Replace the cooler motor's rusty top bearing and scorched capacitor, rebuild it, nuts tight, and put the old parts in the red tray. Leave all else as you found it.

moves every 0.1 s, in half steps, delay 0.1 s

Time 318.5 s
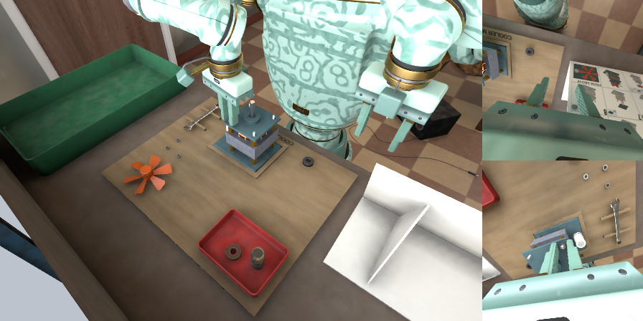C550 R490610371500600500420500560018e442556425 L559595338500600501575500434052e629543321

R500500500500382500500
R502498500500384500500
R502498502500384500500e502486502
R500498502500382500500
R500500500500382500500
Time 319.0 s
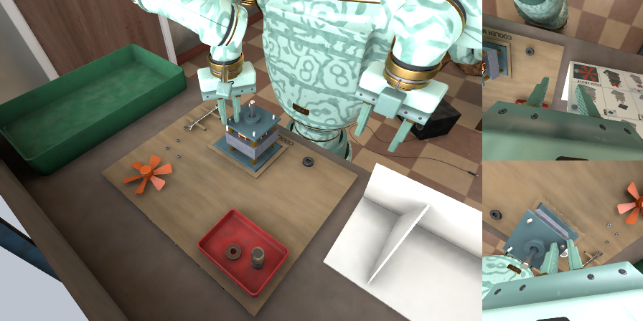C550 R490610371500600500410500457018e443551425 L559595338500600501575500434052e629543321

R500500500500382500500
R500498502500382500500
R500498502500382500500
R500498502500382500500
R500498500500382500500
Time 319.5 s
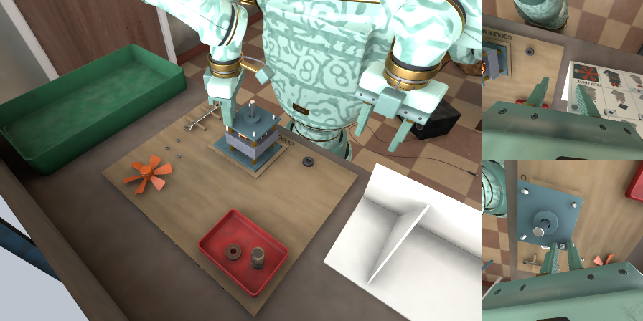C550 R490610371500600500496500400018e444546426 L559595338500600501575500434052e629543321

R500500500500382500500
R500500500500384500500
R500498500500402500500
R500498502500444500500
hold
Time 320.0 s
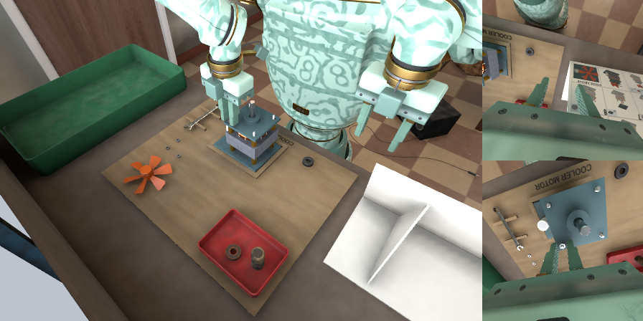C550 R490610371500600500576500435018e445543426 L559595338500600501575500434052e629543321

hold
R500500500500502500482
hold
hold
hold
R500500502500502500500
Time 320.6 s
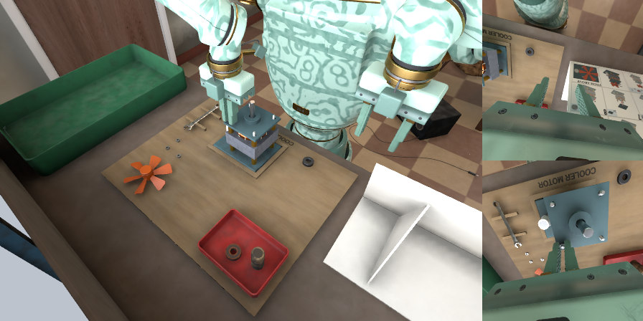C550 R490610371500600500576500435009e445543426 L559595338500600501575500434052e629543321

R500500502500538500500
R500500502500586500500
R500500502500612500500
R502500500500616500500
R502500500500618500500
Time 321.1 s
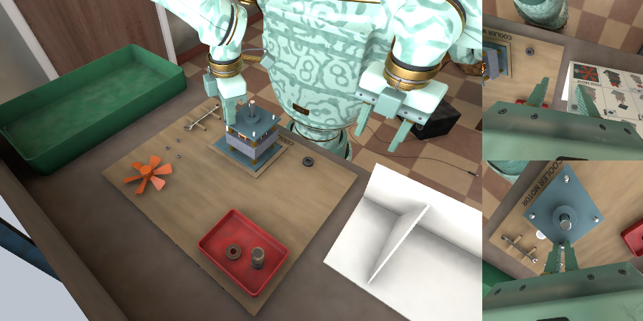C550 R490610371500600500512500401009e444545426 L559595338500600500575500434052e629543321

R502500500500618500500
R502500500500618500500e493524497
R502500500498618500500
R502500500498618500500
R502500498498616500500
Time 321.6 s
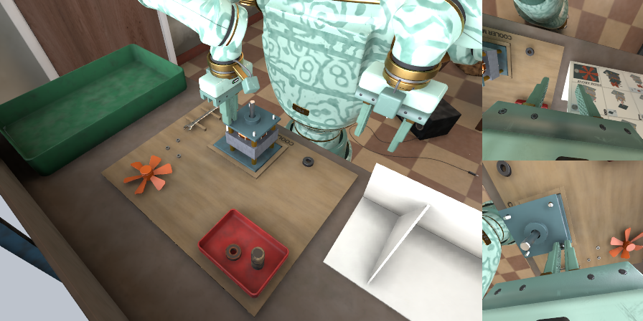C550 R490610371499600501417500444009e443550425 L559595338500600500575500434052e629543321

R500500498498616500500
R500500498498618500500
R500500498498618500500
R500500498498618500500
R500500498498618500500
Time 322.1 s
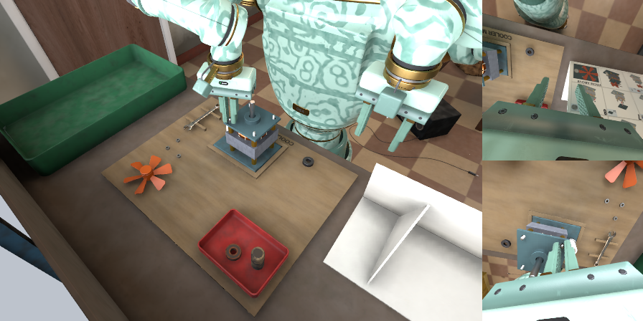C550 R490610371500600501417499556009e442555425 L559595338500600500575500434052e629543321

R500500498498618500500
R500500498498618500500e497534496
R498500498498618500500
R498500498498618500500
R498500498500618500500
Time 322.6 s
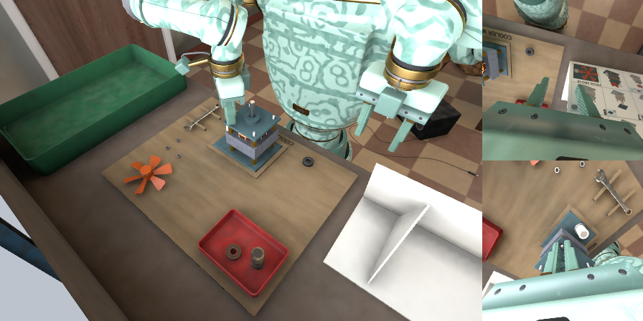C550 R491610371500600500501500600009e442563424 L559595338500600501575500434052e629543321

R498500500500618500500
R498500500500618500500
R498500500500616500500
R498500500500614500500
R498500500500580500500
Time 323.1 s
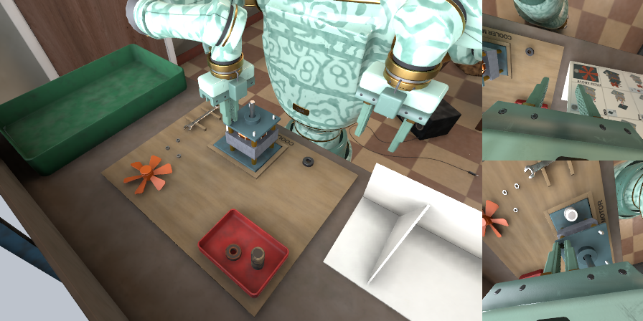C550 R490610371500600501589500546009e442571423 L559595338500600501575500434052e629543321

hold
R498500500500506500500
hold
R500500500
hold
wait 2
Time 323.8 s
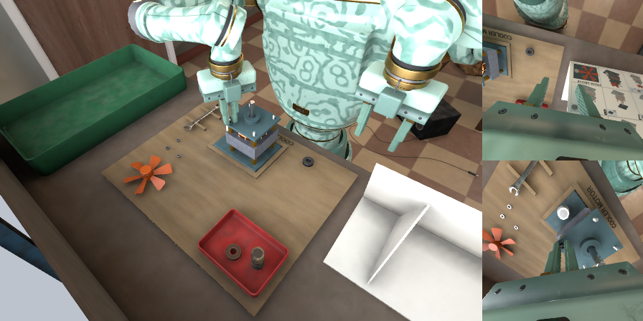C550 R490610371500600501595500533009e443572422 L559595338500600500575500434052e629543321

R500500500500500500510
R500500500500500500509
hold
R500498502500468500500
R500498502498422500500
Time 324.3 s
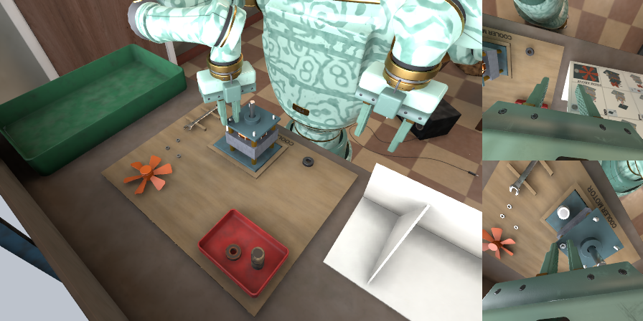C550 R490610371500600501591499541018e443571422 L559595338500600501575500434052e629543321

R500500502498392500500
R500500502500384500500
R500498502500382502500
R500498500500382500500
R500498500500382500500
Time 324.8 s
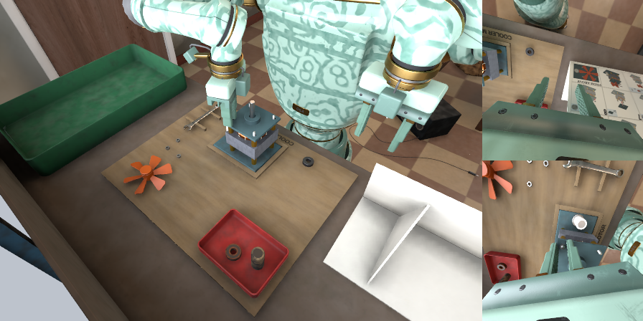C550 R490610371500600500510500599018e442563424 L559595338500600501575500434052e629543321

R500498502500382500500
R500498502500384500500
R500498502500384500500
R500498500500382500500
R500500500500382500500
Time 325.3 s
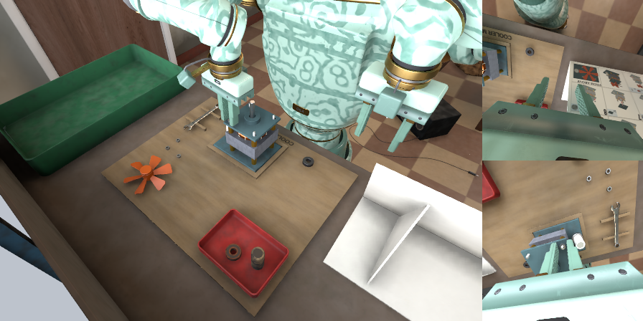C550 R490610371500600500417500555018e442555425 L559595338500600501575500434052e629543321

R500500502500382500500
R502498502500382500500
R500498500500382500500
R500498500500382500500
R500498502500382500500
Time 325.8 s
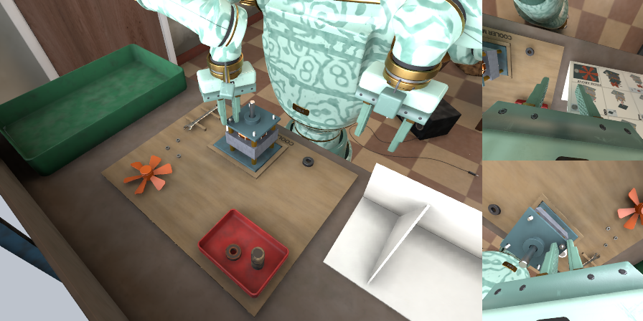C550 R490610371500600500413500451018e443549426 L559595338500600501575500434052e629543321

R500500502500384500500
R502500502500384500500
R500498500500382500500
R500498500500382500500
R500500500500382500500
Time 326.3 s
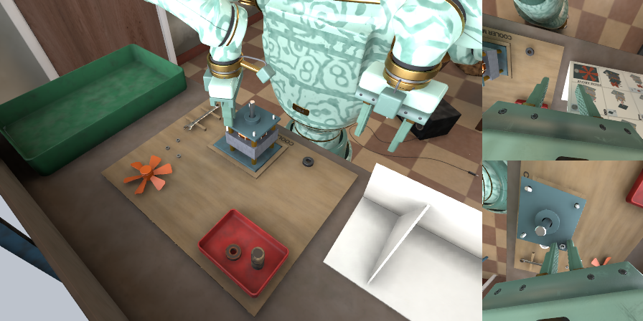C550 R490610371500600500513500401018e444545426 L559595338500600501575500434052e629543321

R500498502500382500500
R500498502500382500500
R500498502500412500500
R502500500500460502500
hold
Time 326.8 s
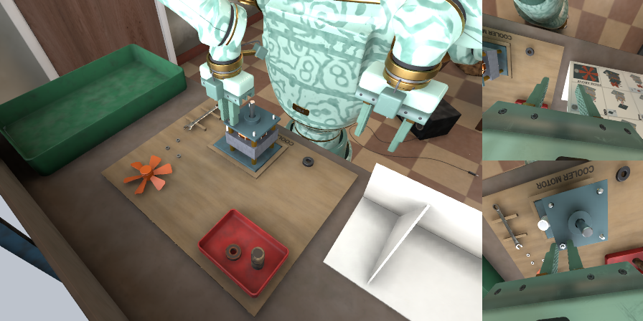C550 R490610371499600500576500435018e445542426 L559595338500600500575500434052e629543321

hold
R498498502500500500482
hold
hold
hold
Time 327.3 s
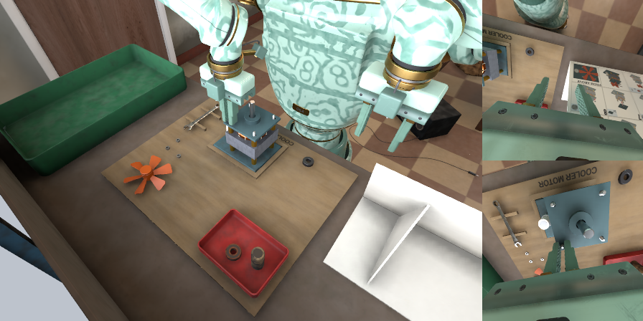C550 R490610371499600500576500435009e445542426 L559595338500600501575500434052e629543321

hold
R500500500500530500500
R500500500500572500500
R500500500500600498500e495518497
R500500500500608498500
R500500500500610500500
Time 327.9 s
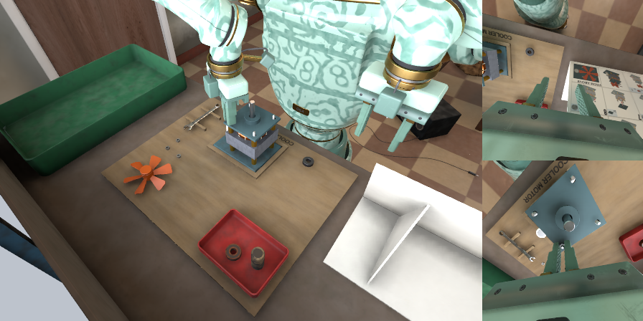C550 R490610371500600500521500402009e444545426 L559595338500600500575500434052e629543321

R502500500500610500500
R502500500498610500500
R502500500498610500500
R500500500500608500500
R500498500500608500500
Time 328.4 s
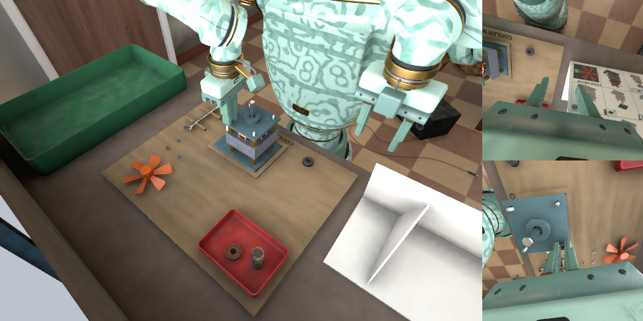C550 R490610371500600501428500430009e443548426 L559595338500600500575500434052e629543321

R500498500498610500500e494524499
R500498498498610500500
R500498498498610500500
R500498498498610500500
R500498498498610500500
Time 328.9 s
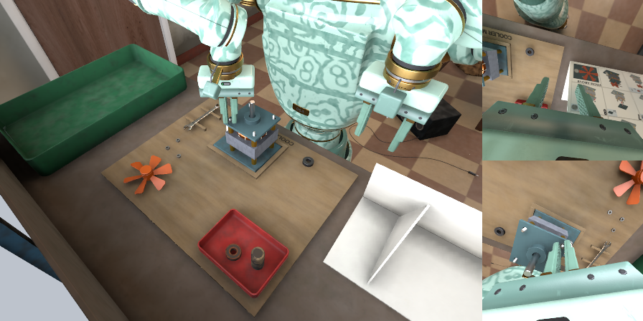C550 R490610371500600501403500525009e442554425 L559595338500600500575500434052e629543321

R500498498500608500500
R500498498500608500500
R500498498498610500500
R500498498498610500500
R498498500500610500500
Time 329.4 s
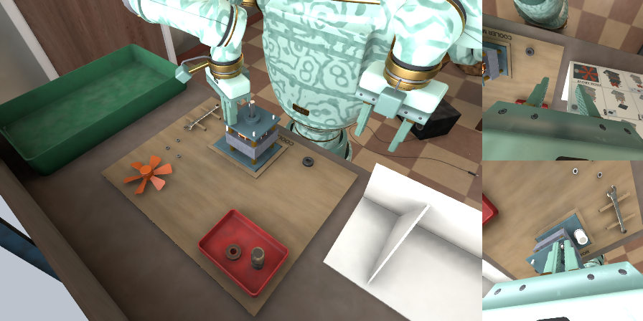C550 R490610371500600500470500595009e442560424 L559595338500600500575500434052e629543321

R498498500500610500500
R498498500500610500500
R498498500500594500500
R498498500500572502500
R498498500500558502500e503520495
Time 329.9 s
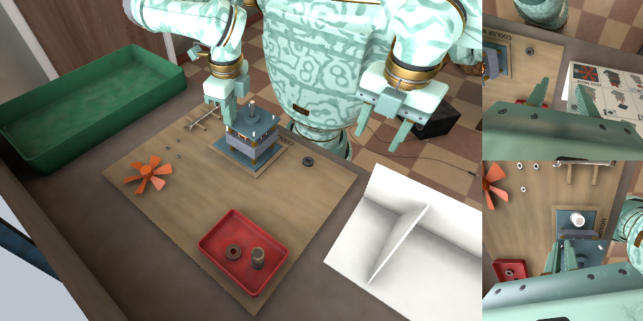C550 R490611371500600500559500581009e442565424 L559595338500600501575500434052e629543321

R498498500500552500500
R498498500500542500500
R498498500500530500500
R498498500500522500500
R500500500500492500500
